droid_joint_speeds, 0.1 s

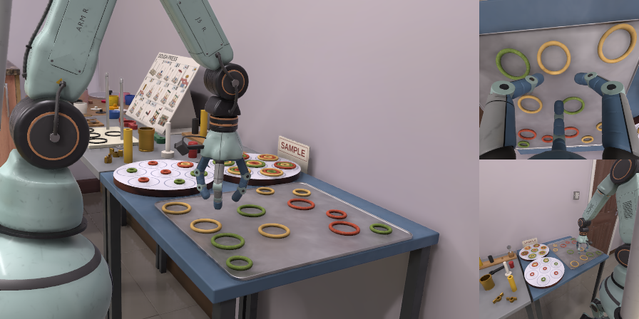R joints 11 4 134 4 32 -61, 305 -57 67, 0 1 -100, 68 73 1, 57, tips 0 -36 147, 32 18 147, -32 18 147. Torso joints 255. Base. Camera -294 -832 419, 62 74 -26, 78 -63 5

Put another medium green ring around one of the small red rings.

[0.73, -0.05, 0.12, 0.22, -0.04, -1.01, 0.60, 0.000, 0.000, 0.000, 0.000, 0.000, 0.000, 0.000, 0.000, 0.000, 0.000, 0.000, 0.000, 0.00]
